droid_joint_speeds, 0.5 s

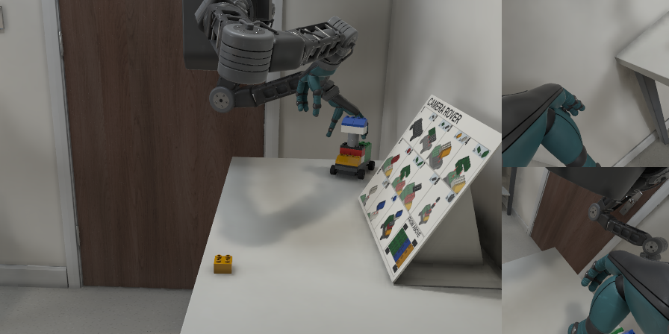R joints 53 70 -62 140 108 -74 -57, 258 -152 193, -1 -1 -100, -51 86 0, 59, tips 15 10 124, 23 84 125, 6 84 125, -10 40 66. L joints -27 11 -4 139 1 -74 11, 360 231 41, 1 0 -100, -100 0 -1, 96, tips 15 12 123, 21 -106 124, 4 -106 125, -13 -107 122. Torso joints 304. Base. Camera 359 -1556 449, -17 94 -29, 98 18 1

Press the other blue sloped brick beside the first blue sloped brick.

[-0.02, 0.07, 0.00, 0.04, -0.01, 0.05, 0.02, 0.38, 0.000, 0.000, 0.000, 0.000, 0.000, 0.000, 0.000, 0.000, 0.000, 0.000, 0.000, 0.000, 0.00, 0.00, 0.00, 0.00, 0.00, 0.00, 0.00, 0.00, 0.000, 0.000, 0.000, 0.000, 0.000, 0.000, 0.000, 0.000, 0.000, 0.000, 0.000, 0.000, 0.000, 0.000, 0.000, 0.000]
